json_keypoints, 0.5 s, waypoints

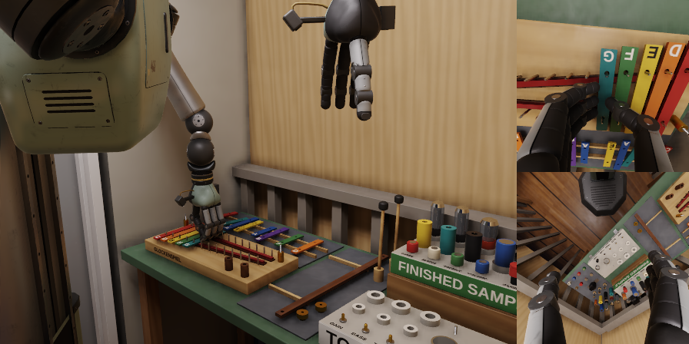R 410 -33 466, 0 0 -100, 0 100 0, 126, tips 0 -75 145, 23 74 147, 0 74 147, -23 74 147. L 141 537 59, 1 0 -100, -70 71 0, 8, tips 0 12 144, 23 -14 146, 0 -14 147, -23 -14 147. Base. Camera 251 -706 531, 3 97 -24, 100 -4 -3
{"right": {"points": [410.5, -32.7, 585.9, 410.1, -105.8, 466.0, 410.2, 40.3, 465.9], "thumb": [0.0, -75.3, 145.1], "index": [23.0, 73.6, 146.7], "middle": [0.0, 73.6, 146.7], "ring": [-23.0, 73.6, 146.7]}, "left": {"points": [140.6, 537.5, 179.1, 131.2, 547.5, 59.0, 151.1, 527.2, 59.1], "thumb": [0.0, 12.4, 143.9], "index": [23.0, -13.8, 146.2], "middle": [0.0, -13.7, 146.7], "ring": [-23.0, -13.7, 146.7]}, "base": [0.0, 0.0, 0.000]}

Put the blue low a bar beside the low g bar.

{"right": {"points": [410.1, -32.8, 586.1, 409.8, -105.9, 466.1, 409.9, 40.2, 466.1]}, "left": {"points": [151.8, 561.0, 200.4, 141.0, 572.8, 80.4, 163.8, 549.1, 80.5], "thumb": [0.0, 16.1, 144.8], "index": [23.0, -13.9, 146.3], "middle": [0.0, -14.8, 147.1], "ring": [-23.0, -14.7, 147.1]}, "base": [-0.1, 0.0, 0.000]}
